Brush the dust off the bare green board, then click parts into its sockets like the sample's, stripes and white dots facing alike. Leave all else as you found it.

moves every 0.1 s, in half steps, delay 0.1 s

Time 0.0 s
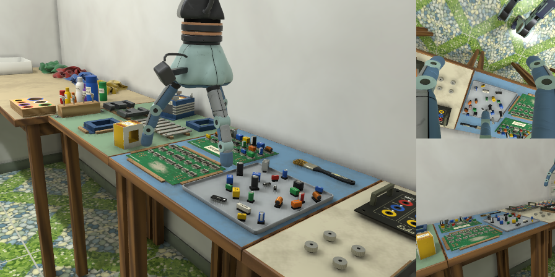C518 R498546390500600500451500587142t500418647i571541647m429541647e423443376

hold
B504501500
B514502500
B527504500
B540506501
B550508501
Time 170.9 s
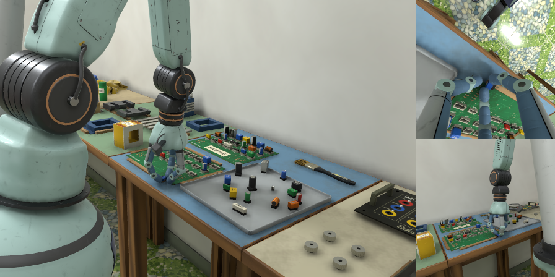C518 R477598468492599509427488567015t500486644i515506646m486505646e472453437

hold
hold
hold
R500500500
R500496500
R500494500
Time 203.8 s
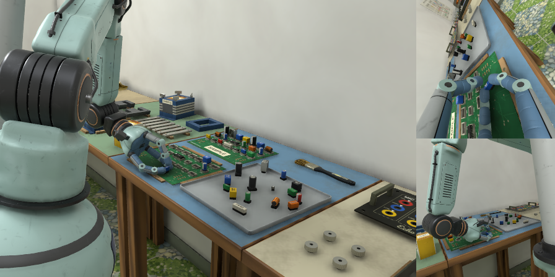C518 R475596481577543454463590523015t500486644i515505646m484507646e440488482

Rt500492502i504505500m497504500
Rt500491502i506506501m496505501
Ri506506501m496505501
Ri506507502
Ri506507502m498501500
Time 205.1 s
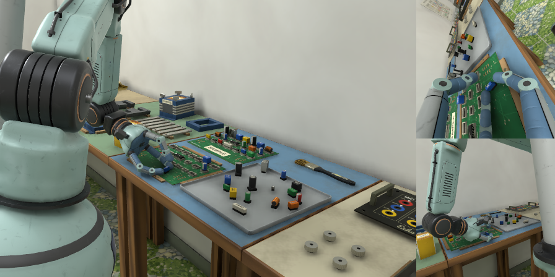C518 R475595482577544454463590523033t500476647i523513647m479512646e440487482

R480480512i501504501
R483470509i499499500
R491458506i497495499
R496456503503500506500i496494499
R502468500508500513500
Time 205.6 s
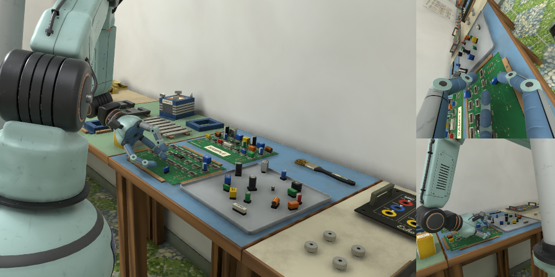C518 R471587484577544454462590523034t500476647i523515648m479512646e438480477

R506482497514500524500
R507494495520500535500i499499499
R509500494523500541500
R511504494526500544500
R511506492526500544500
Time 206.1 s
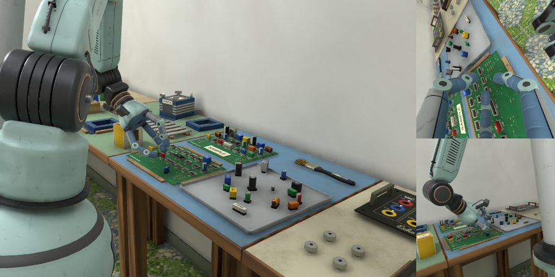C518 R472584483561571464439570536032t500476647i520512646m479512646e447463463

R511506492526502546500
R511504492526502546500
R511504492526500544500
R511506492526500544500
R511506494526500542500
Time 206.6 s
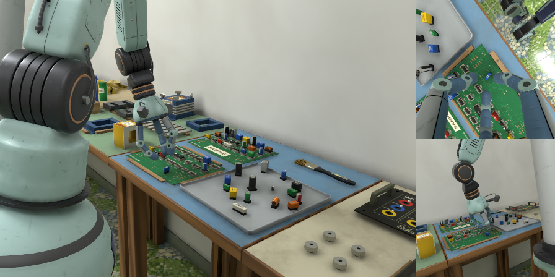C518 R474587482524596485418529549032t500476647i520512646m479512647e459452445

R511506496522500535500
R508504497517500525500
R504502499509500515500
R500502500503500506500
hold
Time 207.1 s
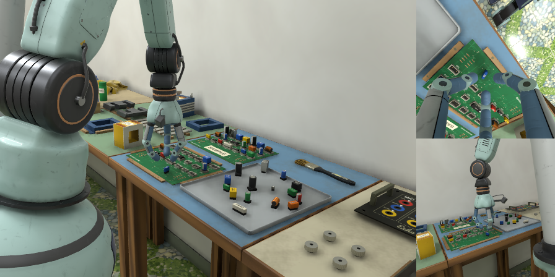C518 R475588481500600500414500552032t500476647i520512646m479512647e464451439

R500500498
hold
R500494500500502500500
R500484500500506500500
R502478502500516500500t500506500i496497500m504497500
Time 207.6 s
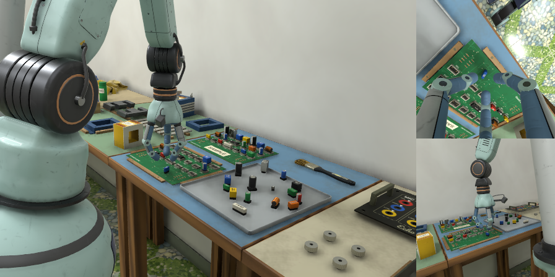C518 R475586481500600500415500553032t500476647i520512646m479512647e464450437

R503478504500528500500
R505488503500540500500t500506500m504497500
R505498505500550500500t500504500i496498500m504498500
R505510505500548500500t500504499i496498499m504498499
R505524503500540500500t500501500i498499500m503499500
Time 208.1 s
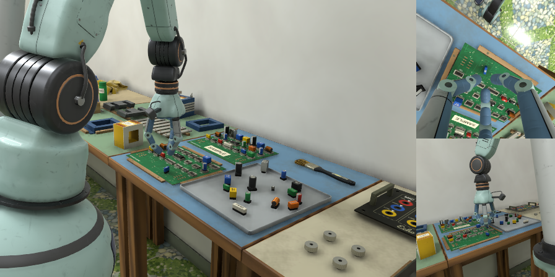C518 R476584482500600500441500581018t500484647i515509646m485509646e463450436

R502532502500528500500
R502532502500514500500
R500524500500506500500
R500510500
hold
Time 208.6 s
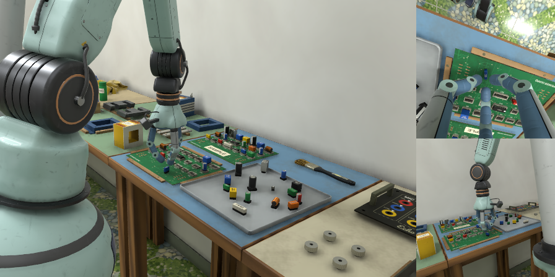C518 R477591483500600500453500588016t500484647i514508646m486508647e466453442

hold
R500508500
R498518500500498500500
R500522502
R500520502
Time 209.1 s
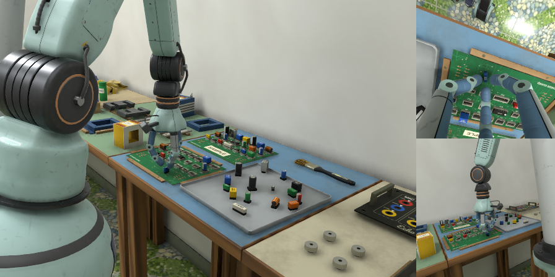C518 R477594483500600500452500588016t500484647i514508646m486508647e467455444

R500512500
hold
hold
Rt500505500i496498500m504497500
R500502500
Rt500506500i496498500m504497500
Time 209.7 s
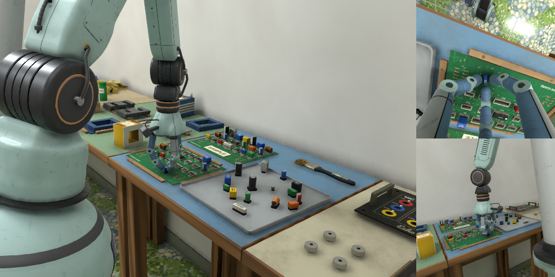C518 R477596483500600500452500588012t500486647i513508647m488507647e468456445

Rt500506500i496497500m505497500
Rt500504500i496497500m505498500
Rt500502499i499499499m502499499
Rt500504497i495497497m505497497
hold
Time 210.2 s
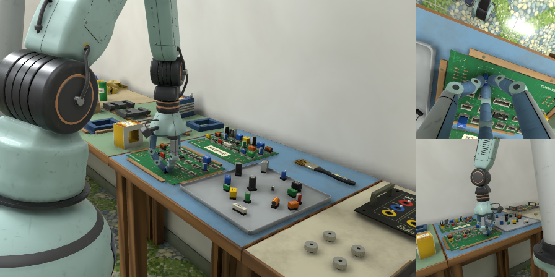C518 R477596483500600500452500588005t500490648i510507647m491505647e468456445

Rm504498497
hold
hold
hold
hold
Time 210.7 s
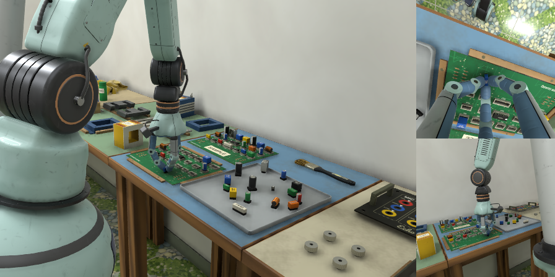C518 R477596483500600500452500588004t500491647i510506647m492505646e468456445

hold
R500498500
R500494500
R500482500
R500470500500504498500
R504460499500516500500
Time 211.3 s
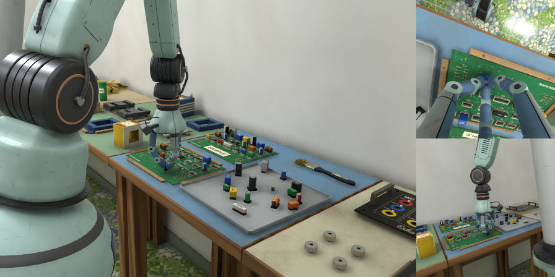C518 R477592483501600500453500588004t500491647i510506647m492505646e466454442

R506458501500528502500
R511468502500542502500
R513482502500556502500
R514494501500562502500
R516498501500564502500
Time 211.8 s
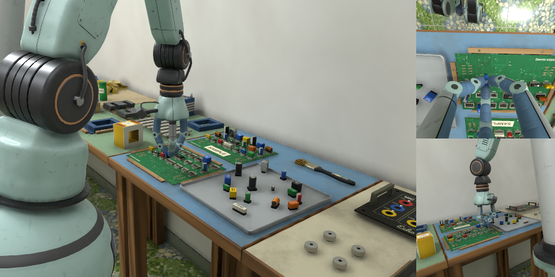C518 R480585483499600501495499600004t500491647i510506647m492505646e465450437

R514500501500564502500
R514500501502566502500i495496497m503498499
R514500500502566502500
R514500500502566502500
R514500501502564502500
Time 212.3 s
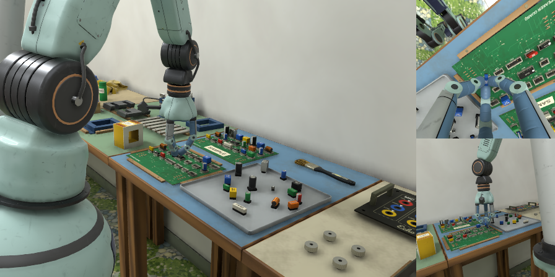C518 R484585483498600504554498584005t500491647i510506647m491505647e467451436

R514500501502566502500
R514500500502566502500
R514500501502564502500
R513504502502562500500
R510510500502556500500
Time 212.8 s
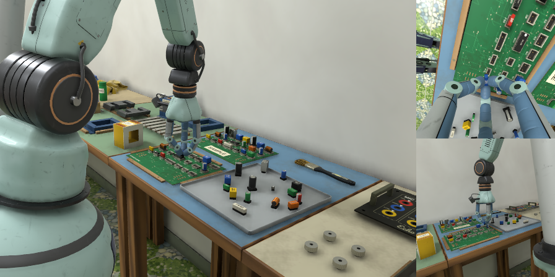C518 R488585484499600507593498538004t500491647i510506647m491505647e468451436

R508520501502542500500
R506528501502526500500
R504532499502514500500
R500530500
R500520500500500500500
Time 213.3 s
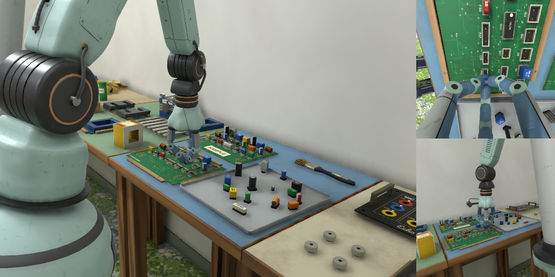C518 R489592484501600508599498515004t500491647i510506647m491505647e471455440

hold
hold
hold
R498504500496500499500
R498508502493500497500
R500508502
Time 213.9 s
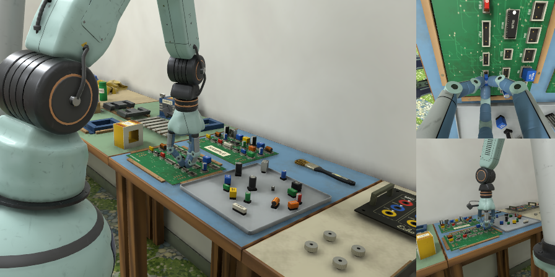C518 R489594484502600506599498515004t500491647i510506647m491505647e471456442

R500506500498502498500
R500506498
R500506500
hold
hold
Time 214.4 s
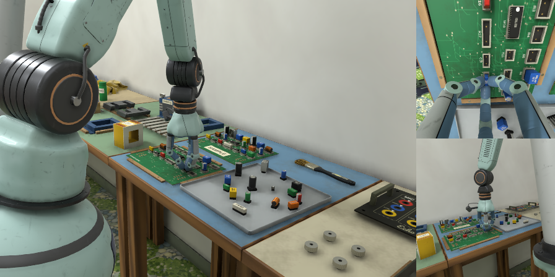C518 R489596484503600504599497515004t500491647i510506647m491505647e472457444

hold
Rt500502500i498498499m502499499
Rt500501500i499500500m501500500
Rt500498500i502501500m498501500
Rt500496500i504502500m496502500
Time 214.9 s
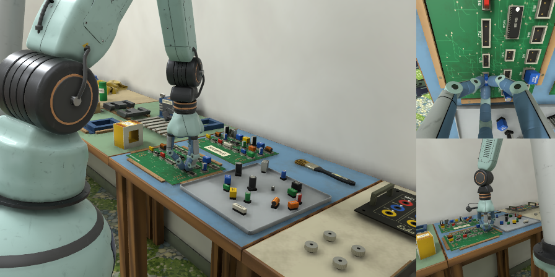C518 R489595484503600504599497515005t500490647i510507647m491505647e472457444

Rt500493499i505502499m495503499
Ri504502500
Rt500497500i501500500m498502500
hold
hold
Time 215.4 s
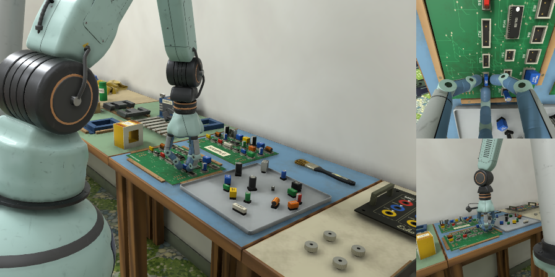C518 R489596484503600504599497515017t500483647i514508647m486508646e472457444

hold
R500494500
R500486500
R500482500
R500480500
R500484500500492502500t500506500i496498500m504497500
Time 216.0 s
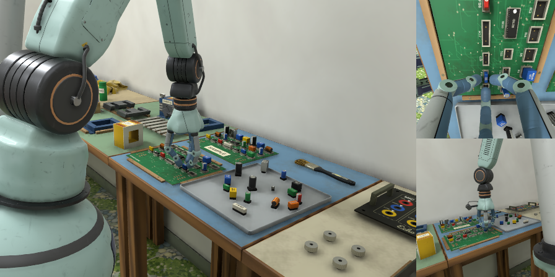C518 R489592484503600504599497515017t500484647i514508646m486508646e470455441

R498490500498478502500
R496496503496462501500t500506500i496497500m504497500
R495498505494444501500t500506500i496497500m505497500
R495500505494442503500t500506500i496497500
R496500503496452503500t500505500i495498500m505497500
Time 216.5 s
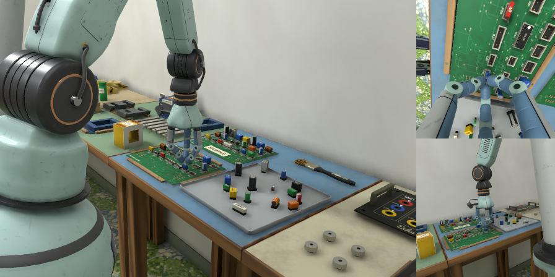C518 R488591485500600501586499551002t500493647i509505647m492505647e470455441

R498504500498470500500i495497500m505497500
R498508500t500505498i496498498m504497498
R498512502t500506497i494496497m506496497
R500512500500500500500t500505497i495497497m505497497
R500514500t500506497i494497497m506496497
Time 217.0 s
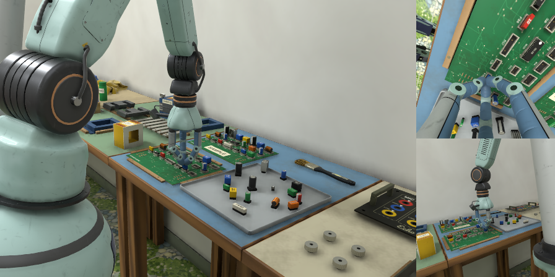C518 R488592485500600500578500562000t500494648i507504647m494504648e471456443

R500518498i494496497m506496497
R500524498
R500532498
R498534498t500506497i495498498m505498498
R498536498
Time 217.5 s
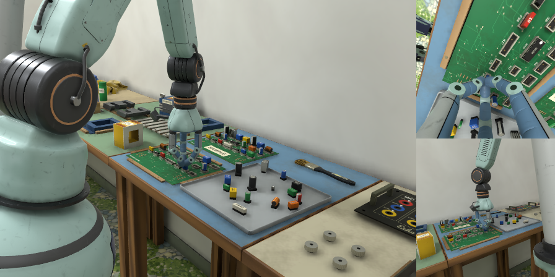C518 R488593485501600501578499562000t500492648i506502646m494502646e471457444

R497538496
Rt500506497
Ri496500499m504499499
R497536496t500505497
Rm503500500
Ri497500500
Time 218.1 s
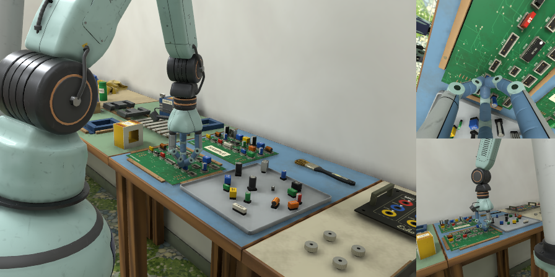C518 R488594485501600502578498562000t500492648i506502644m495502644e471457444

R497532496m502500501
R497518496t500502498i500501502m499501502
R499498494t500496499i505504503m494504503
R508470490498498500500t500492499i509505503m490506503
R523444484498496500500t500492499i509505501m491506501
R547444469500492500500t500490500i510506501m490506501
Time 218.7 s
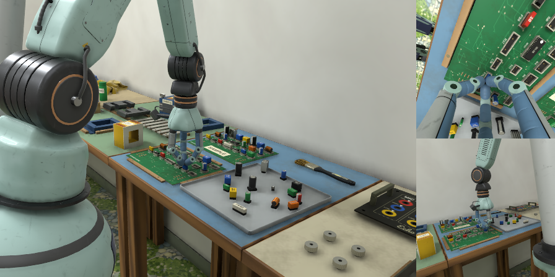C518 R489589484500600500577500563010t500486646i512506646m488506646e470453439

R574460456500486500500i506504500
R590480447500482500500m496502500
R593492443498482500500t500499500m499500500
R593498443498482500500
R593502441500482500500t500501500i499500500m501500500
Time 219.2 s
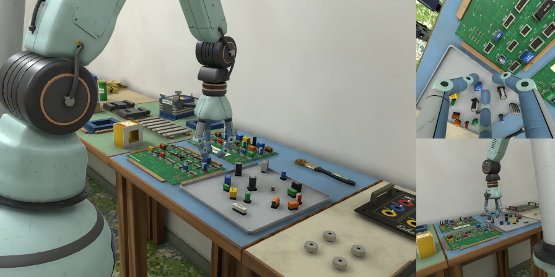C518 R511582471499600500568500574027t500479646i519510646m481511647e476452430

R588508446500484498500m501500500
R575514454500486498500
R551520469500490498500t500501500i499500500m501499500
R529524483498494498500
R511516494
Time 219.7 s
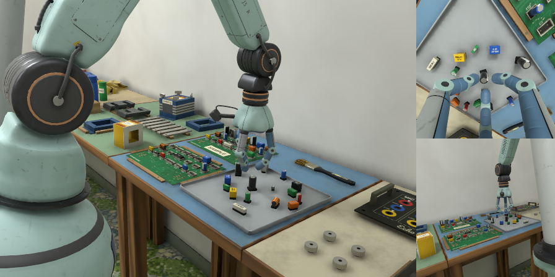C518 R530585459500600501558500582025t500480646i518510646m482510647e485457429

R502504500500498498500
hold
hold
R500512500
R500524502500498500500
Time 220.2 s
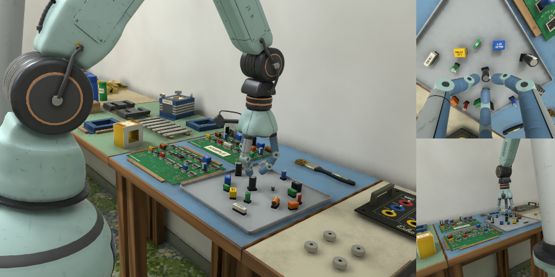C518 R531586459500600500557499582024t500480646i518510646m482510647e486457429

R498528500
R498524500
R500514500
hold
hold
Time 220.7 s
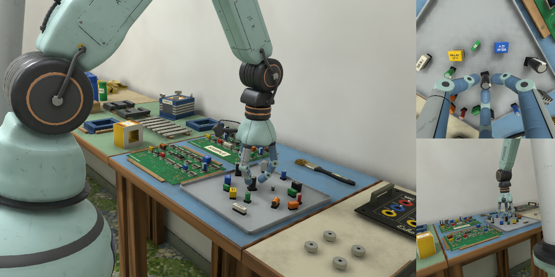C518 R531592459500600500556500583024t500480646i518510646m482510647e488460431

Rt500505500i496498500m505498500
hold
Rt500505500i496498500m505498500
Rt500505500i496497500m505497500
Rt500501500i500499500m501499500
R500502500t500503498i496497498m505497497
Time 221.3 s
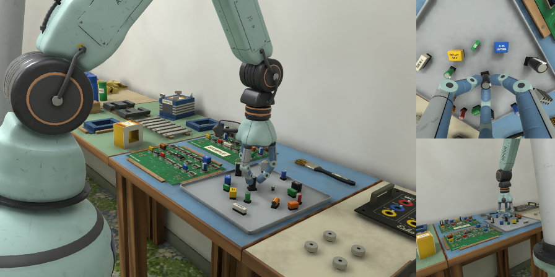C518 R531592459500600500556500583015t500485647i514508647m487508648e488460431

Rt500506496i491495495m509494494
Rt500509495i489494494m512493493
Rm511493494
Rm510494494
hold
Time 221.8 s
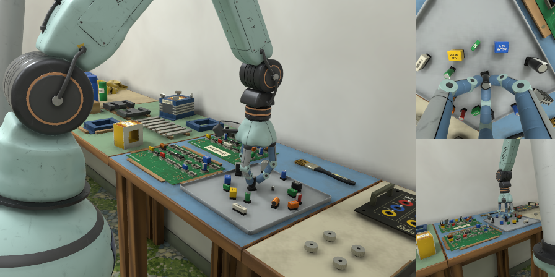C518 R531592459500600500556500583013t500486646i513508646m488508646e488460431

hold
R500498500
R500492500
R500480500
R498468502500496500500
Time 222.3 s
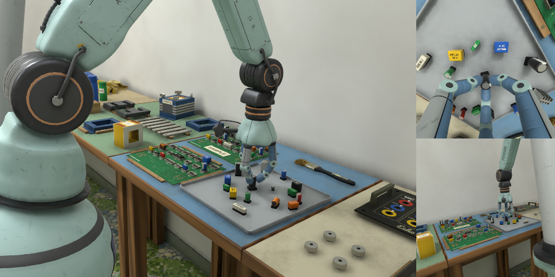C518 R531591459500600500556500583013t500486646i513508646m488508646e487459430

R492454512500484500500
R484448525500470500500
R474460537500456500500
R468476548500442502500
R465490553498434502500
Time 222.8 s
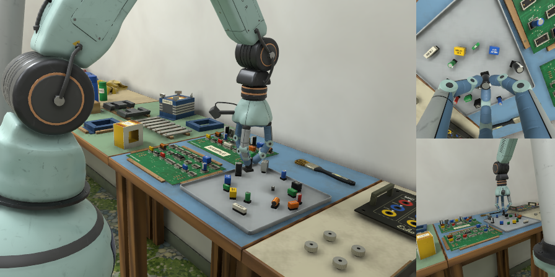C518 R527580465501600501532499595013t500486646i513508646m488508646e480454429

R463498553500432500500
R461502556500432500500m509493495
R463500555500432502500
R463500555500432502500
R463500555502432502500
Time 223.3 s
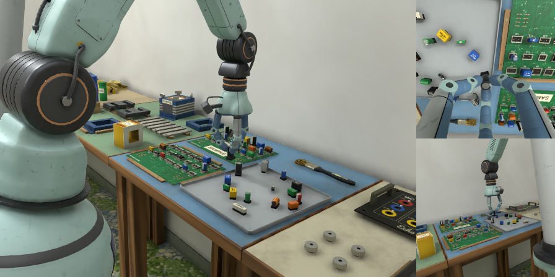C518 R516579480500600500468500595013t500486646i513508646m488507646e477455435

R463500555502432502500
R463500555500432502500
R463500555500432500500
R463502553502432500500
R462506551500434502500
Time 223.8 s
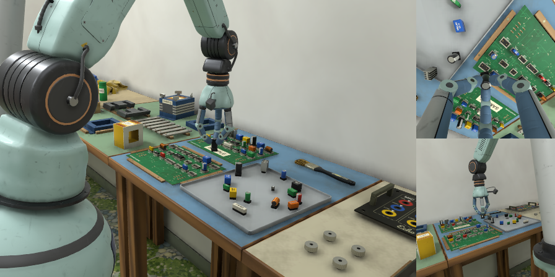C518 R506579495500600500417500556013t500486646i513508646m488507646e474457443

R466512551500438502500
R472526539500452502500
R481540528500464500500
R491542516502480500500
R497536505
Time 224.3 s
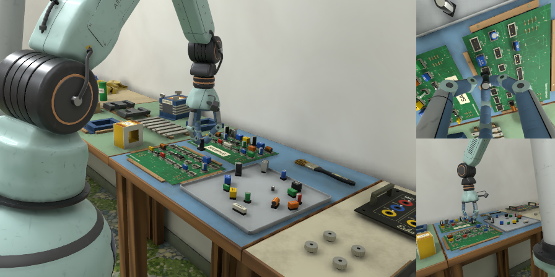C518 R498586506499600499401500513013t500486646i513508646m488507646e474463451

R500520498
R500508498500500500500
R500500500
hold
Ri491493495
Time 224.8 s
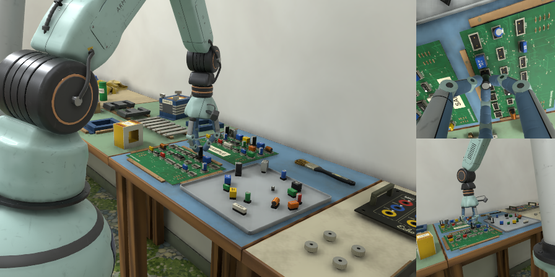C518 R498590506499600499401499512013t500486646i513508646m488507646e474464452

hold
R500502498
R500506498
R498508498502498500500t500507497i492495495m507494496
R498506500t500505498i494496497m506495497
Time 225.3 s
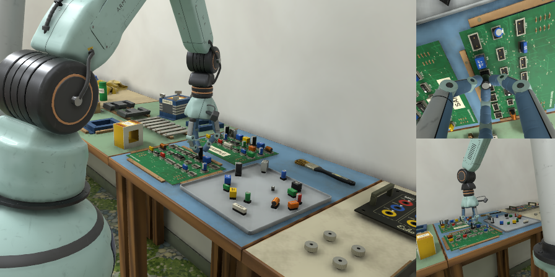C518 R498591506499600500401499511013t500486646i513507646m488507646e475464453

R500504500
R500506500
R500506500
hold
Rt500506497i493495496
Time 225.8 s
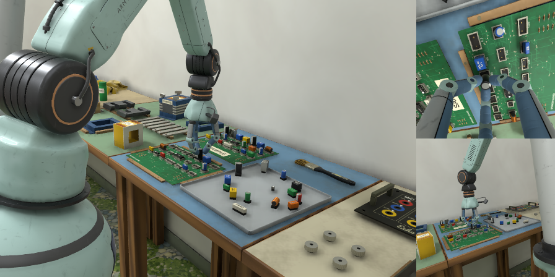C518 R498592506499600500401499511014t500485646i513508646m487507646e475465453

Rt500507497i492494496m508494496
Rt500506498i494495497m506495497
Rt500503499i497498499m503497499
Rt500500499i500501500m500501500
Rt500498500i502501500m498501500
Rt500496500i503502500m497502500
hold
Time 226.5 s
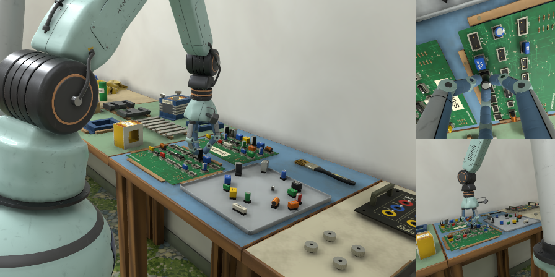C518 R498592506499600500401499511018t500483646i515509646m486508647e475465453

Rm497501500
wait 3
R500498500i501500500
R500492500
R500484500
R500480500t500499500
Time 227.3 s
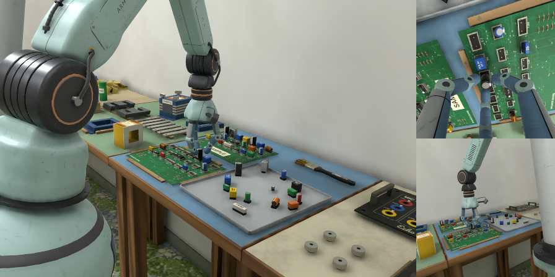C518 R498591506499600500401499511023t500481646i517510646m483509647e474464452

R500478500
R500480500500504500500t500505500i496498500m505498500
R500486500500512498500t500505500
R500494500500520498500t500505500i496498500m505497500
R500500500500528500500t500505500i496498500m505497500
